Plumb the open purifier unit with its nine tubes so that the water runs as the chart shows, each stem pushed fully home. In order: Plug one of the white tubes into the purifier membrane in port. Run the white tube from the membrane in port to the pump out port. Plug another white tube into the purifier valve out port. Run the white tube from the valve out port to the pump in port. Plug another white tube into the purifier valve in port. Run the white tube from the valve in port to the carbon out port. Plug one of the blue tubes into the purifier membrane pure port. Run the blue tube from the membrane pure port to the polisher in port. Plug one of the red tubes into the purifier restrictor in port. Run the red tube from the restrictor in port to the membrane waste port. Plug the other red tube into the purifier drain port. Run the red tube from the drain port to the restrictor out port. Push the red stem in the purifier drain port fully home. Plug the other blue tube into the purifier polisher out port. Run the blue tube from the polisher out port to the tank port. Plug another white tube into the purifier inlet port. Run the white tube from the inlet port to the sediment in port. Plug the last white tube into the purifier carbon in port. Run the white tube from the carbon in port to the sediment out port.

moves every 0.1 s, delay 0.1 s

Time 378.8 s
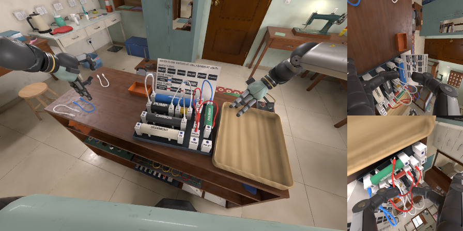C551 R573615357435576492458456421024t500478629i523601631m500520630r477603629e624535286 L415577369525567570535427558023t500521629i523398629m500480631r477397629e359548259 E506550

R495536501
R495536500
R496533500
R497520500
hold
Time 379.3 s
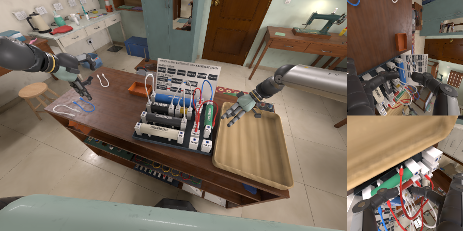C551 R570633357435576492458456421024t500478629i523601631m500520630r477603629e622545289 L415577369525567570535427558023t500521629i523398629m500480631r477397629e358548259 E506550

hold
hold
hold
hold
R501500500
R500500500
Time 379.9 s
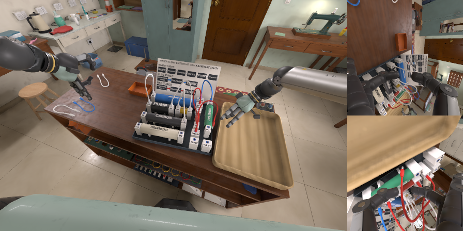C551 R571633358435576492458456421024t500478629i523601631m500520630r477603629e622545289 L415577369525567570535427558023t500521629i523398629m500480631r477397629e359548259 E506550

hold
hold
hold
R493510502494497501500
R485521505488494502500
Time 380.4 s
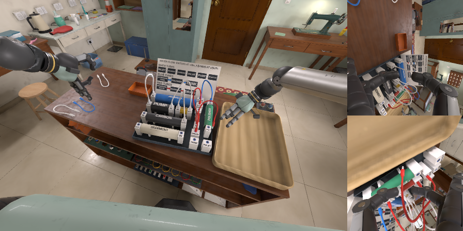C551 R568636359435574486461451422024t500478629i523601631m500520630r477603629e618546293 L415577369525567570535427558023t500521629i523398629m500480631r477397629e358548260 E506550

R479521506489494502500
R480516505492496501500
R482510503
R484506501
R491503499500500500500
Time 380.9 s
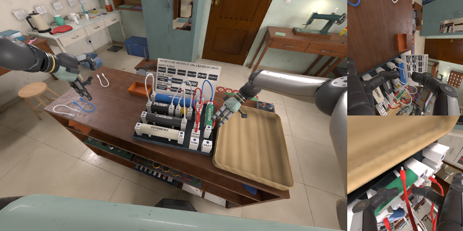C551 R559643361435571475465442426024t500478629i523601631m500520630r477603629e603553305 L415577369525567570535427558023t500521629i523398629m500480631r477397629e359548259 E506550

hold
hold
hold
R500499499t500502500i500502498m500499500
R500499500t500505500m500495500
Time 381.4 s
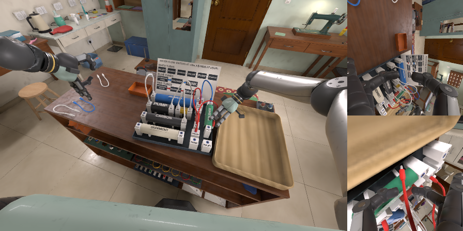C551 R558643361435572475465442426023t500479629i523601631m500520630r477603629e602553305 L415577369525567570535427558023t500521629i523398629m500480631r477397629e359548259 E506550

hold
Rt500504500i500502498m500495500
R501499498t500503500m500495500
Rt500503500m500495500
Rt500503500m500495500
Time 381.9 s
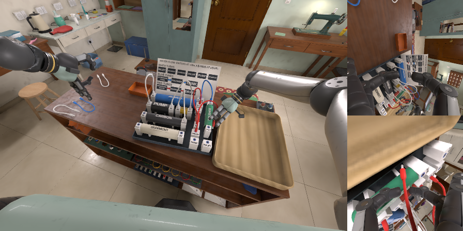C551 R558643361435572475465442426010t500484629i523600631m500512630r477603629e601554305 L415577369525567570535427558023t500521629i523398629m500480631r477397629e359548259 E506550

Rt500504499m500495500
Rt500504499m500495500
Rt500504500m500495500
Rt500504500m500495500
Rt500505500m500495500
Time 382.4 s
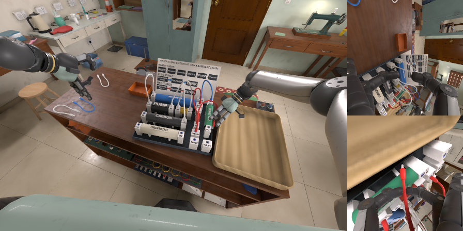C551 R558643361435572475465442426004t500487630i523600631m500508631r477603629e601554305 L415577369525567570535427558023t500521629i523398629m500480631r477397629e359548259 E506550

Rt500502498m500496498
Rt500507496i500500499m500490494r500496504
Rt500510493i500497503m500484490r500494505
Rt500512493i500494505m500483489r500494505
Rt500511493i500494505r500494505
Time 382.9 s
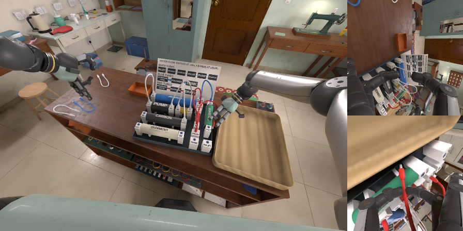C551 R558643361435572475465442426002t500488630i523597634m500507631r477598633e601553305 L415577369525567570535427558023t500521629i523398629m500480631r477397629e359548259 E506550

Ri500494505r500494505
R501499499i500495504r500493505
R502494501r500494505
R504488504501500500500i500498501
R504484504504501500500r500496502
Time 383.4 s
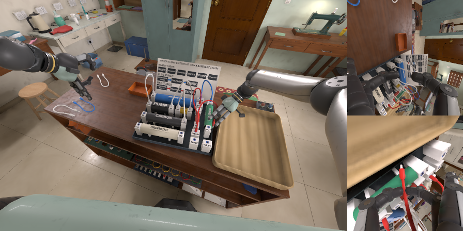C551 R559640363435572476465443425002t500488630i523589640m500507631r477590640e601552305 L415577369525567570535427558023t500521629i523398629m500480631r477397629e359548259 E506550

R503483503507501499500i500498501r500498501
R502483501511501499500i500496502
R500482500514501499500i500495503
R500481499516501498500
R499480499518502498500i500496502
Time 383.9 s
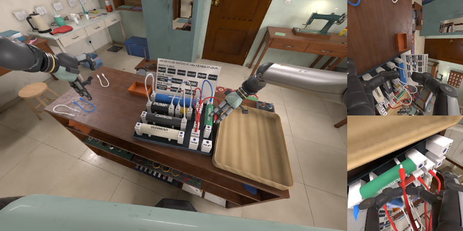C551 R559631364437578496462464415002t500488630i523584643m500507631r477584643e615546296 L415577369525567570535427558023t500521629i523398629m500480631r477397629e359548259 E506550

R498481499518502498500
R498481500517501498500
R495483502514500499500i500498501
R492486505511500499500i500497501e507494492
R488490510508498500500
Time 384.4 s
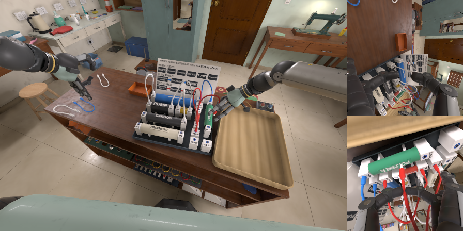C551 R557623366440578516460488409002t500488630i523581644m500507631r477584643e626543285 L415577369525567570535427558023t500521629i523398629m500480631r477397629e358548260 E506550

R484493513504497500500
R481495516501496500500i500498501
R480496517501495500500
R480496518501495500500
R480496517500496500500
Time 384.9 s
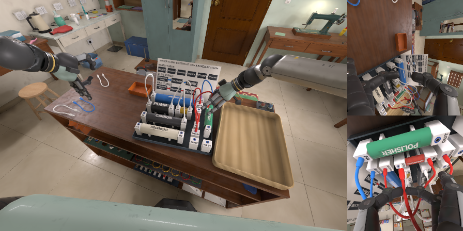C551 R547620375438577515467492406002t500488630i523578645m500507631r477584643e617542294 L415577369525567570535427558023t500521629i523398629m500480631r477397629e359548259 E506550

R487497510500497500500
R495499503
R500499499
hold
hold
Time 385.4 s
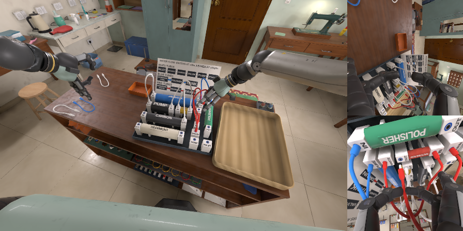C551 R543620379438577513470491405002t500488630i523577645m500507631r477584643e612541297 L415577369525567570535427558023t500521629i523398629m500480631r477397629e359548259 E506550

hold
R497505500499502501500
R495511502497503501500
R495513502497503500500
R496512501498502500500
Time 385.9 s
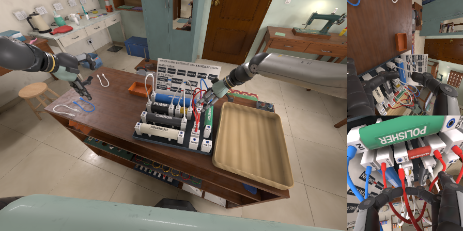C551 R541623380438577513466488407002t500488630i523577645m500507631r477584643e611544299 L415577369525567570535427558023t500521629i523398629m500480631r477397629e359548259 E506550

R497507499499501501500
hold
R501499499
hold
hold
R500503499500499499500
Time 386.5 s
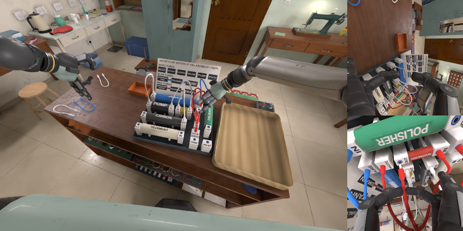C551 R541625380437577513465487407002t500488630i523577645m500507631r477584643e610546299 L415577369525567570535427558023t500521629i523398629m500480631r477397629e359548259 E506550

R500506499
R499506499
R499505499
R498503499
R498502499
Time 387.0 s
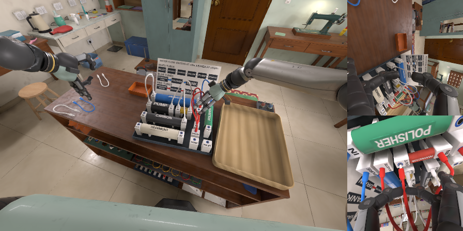C551 R540628380438578512466488407002t500488630i523577645m500507631r477584643e609547300 L415577369525567570535427558023t500521629i523398629m500480631r477397629e359548259 E506550

R499503499
R500503499
R501504499
R501505498
R502507497
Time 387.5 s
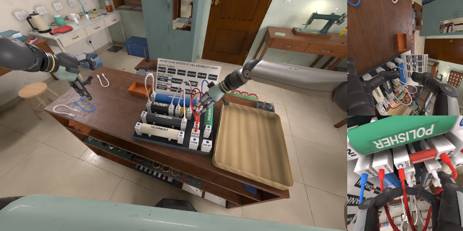C551 R539630380438577512466488407002t500488630i523577645m500507630r477584643e609548301 L415577369525567570535427558023t500521629i523398629m500480631r477397629e359548259 E506550

R502508497
R502507497
hold
hold
hold
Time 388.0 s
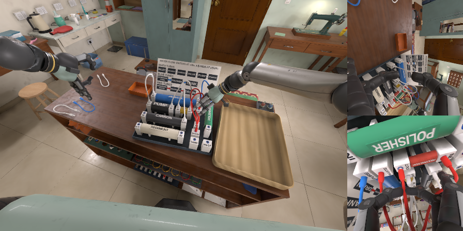C551 R539632380438577512466488407002t500488629i523577645m500507630r477584643e609549301 L415577369525567570535427558023t500521629i523398629m500480631r477397629e359548259 E506550

hold
R502504498
R503507498
R504511496
R504516495
R504520495
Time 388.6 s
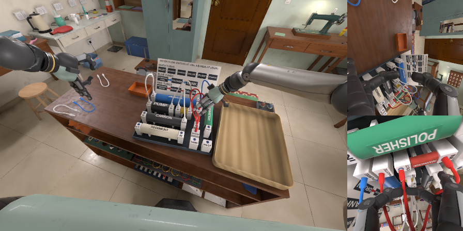C551 R540633380438577513466488407001t500488628i523577645m500507629r477584643e609550301 L415577369525567570535427558023t500521629i523398629m500480631r477397629e359548260 E506550

R504522496m500484492
R503522496
R503521496m500484494
R502521495t500508498m500484495
R501521495
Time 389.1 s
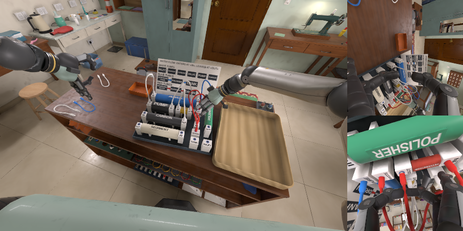C551 R540635381437577513466489407000t500490625i523577645m500508626r477584643e608552302 L415577370525567570535426558023t500521629i523398629m500480631r477397629e359548261 E506550

R501521495
R502520495
hold
R502518495m500484496
R503513496
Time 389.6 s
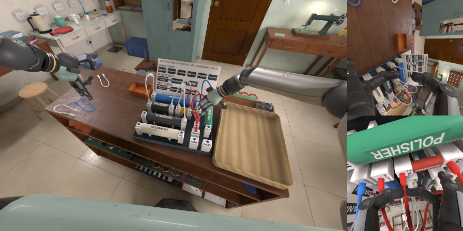C551 R539637381438577513466489407000t500490625i523577645m500508626r477585643e608552303 L415577370525567570535426558023t500521629i523398629m500480631r477397629e359548261 E506550

R504508497
R503508497
hold
hold
hold
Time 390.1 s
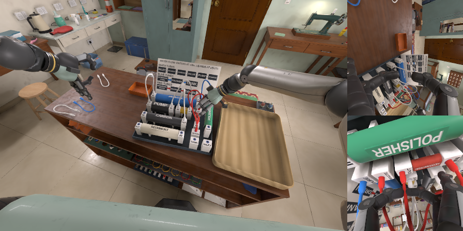C551 R539635381438577513466488407001t500489626i523577645m500508627r477585643e608551302 L415577370525567570535427558023t500521629i523398629m500480631r477397629e359548260 E506550

R503502496
R503495497e500492499
R502497497e500493500
R501499497t500510495m500484492e500499500
hold
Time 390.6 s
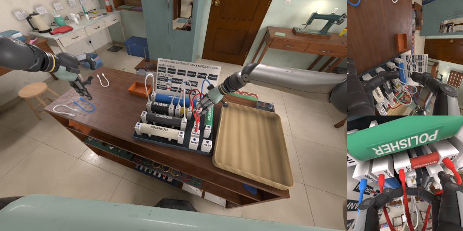C551 R540633380438578512466487407002t500488629i523577645m500507630r477585643e608549301 L415577369525567570535427558023t500521629i523398629m500480631r477397629e359548259 E506550

Rm500484491
Ri500501499r500505497
Rt500506496i500507497m500491495r500508495
Rt500497499i500515491m500503499r500513491
Rt500491500i500517490m500511501r500509493
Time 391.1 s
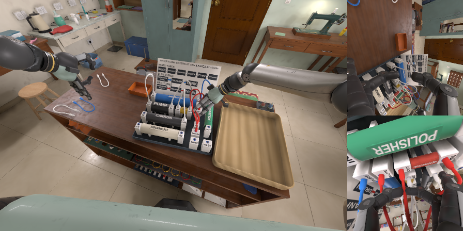C551 R540633380438577512466487407004t500487629i523586641m500508629r477593638e608549301 L415577369525567570535427558023t500521629i523398629m500480631r477397629e359548259 E506550

Rt500490500i500513491m500513501r500512490
Rt500491500i500512492m500512501r500511490
Rt500496500i500510492m500506500r500512489
Ri500510492m500502500r500511490
R502499498i500511491
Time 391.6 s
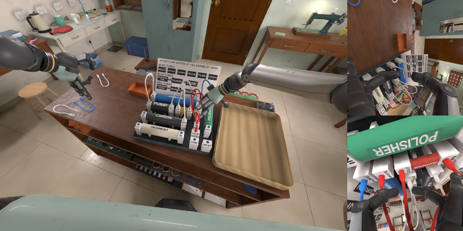C551 R540634380438578513466488407025t500478628i523596634m500521630r477603628e608549301 L415577369525567570535427559023t500521629i523398629m500480631r477397629e359548259 E506550

R507497496i500511490m500499500r500507493
R513496494i500512489r500501499
R518495493r500497503
R520495494i500501499
R519495495i500497503r500496503
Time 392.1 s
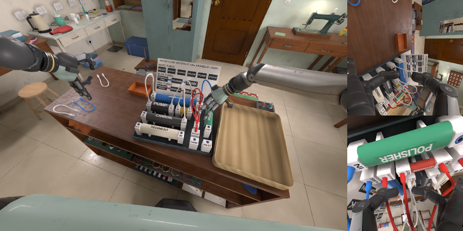C551 R546632378438578512466488407024t500478629i523607625m500520630r477605627e612548298 L415577369525567570535427558023t500521629i523398629m500480631r477397629e359548259 E506550

R520494495r500498502
R521493494i500497503
R521493493
R513496495
hold
